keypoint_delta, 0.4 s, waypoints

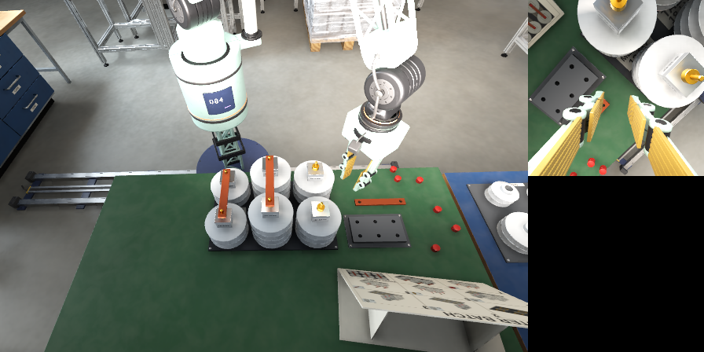R 233 675 455, -2 100 1, -57 -2 82, 42. Base. Camera 852, -5 82 57, 100 6 0

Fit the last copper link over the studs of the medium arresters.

R602587510479499488530501509 B500500500
